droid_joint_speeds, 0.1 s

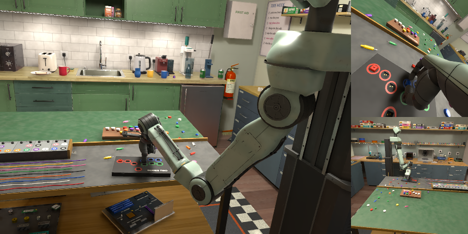R joints 61 25 97 -26 -94 39, 313 -574 24, 0 0 -100, -31 -95 0, 9, tips 22 35 128, 24 72 130, 8 53 77, -13 50 68. Torso joints 607. Base. Camera 580 552 630, -32 -89 -31, -95 31 7

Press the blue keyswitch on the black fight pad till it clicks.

[0.00, 0.04, 0.04, 0.00, -0.07, -0.03, 0.89, 0.000, 0.000, 0.000, 0.000, 0.000, 0.000, 0.000, -0.006, 0.025, 0.000, -0.002, 0.019, -0.001, 0.000, 0.000, 0.00]
